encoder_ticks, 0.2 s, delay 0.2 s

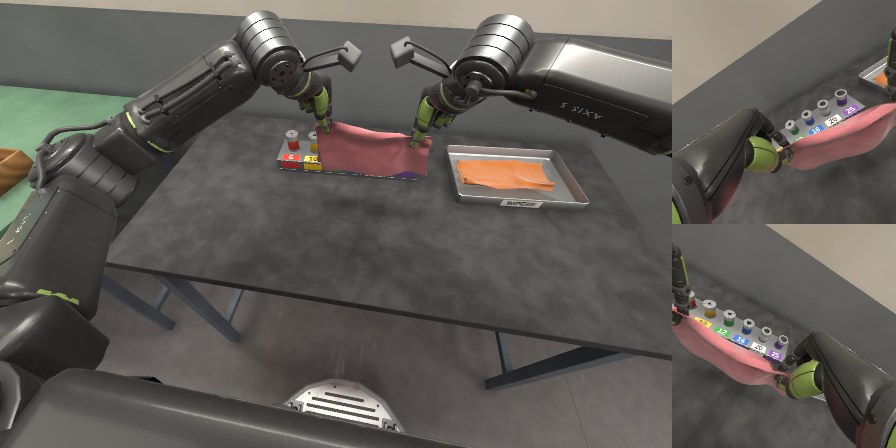R joints 101 31 -91 95 -113 71 -105, 577 -66 226, 3 17 -98, 100 -5 2, 0, tips 15 37 124, 16 53 125, 6 45 64, -10 43 57, -22 42 52. L joints 79 35 -62 97 52 -81 57, 592 115 227, 10 -17 -98, -99 1 -10, 0, tips 15 -40 124, 16 -53 126, 6 -45 64, -10 -42 58, -21 -41 52. Torso joints 430. Base. Head 10 52. Camera 99 13 541, 60 10 -79, 17 -99 0
3202,2396,1008,3124,763,2859,851,0,15,37,124,16,53,125,6,45,64,-10,43,57,-22,42,52,2952,2444,1339,3154,2642,1130,2702,0,15,-40,124,16,-53,126,6,-45,64,-10,-42,58,-21,-41,52,430,0,0,2048,2157,2640

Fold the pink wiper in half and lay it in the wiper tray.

3186,2399,1033,2911,852,2780,585,0,15,44,122,17,48,123,6,44,63,-11,43,57,-21,42,52,3004,2286,1317,2946,2603,1148,2693,0,16,-47,122,17,-46,123,6,-45,64,-10,-42,57,-21,-40,53,430,0,0,2048,2157,2640
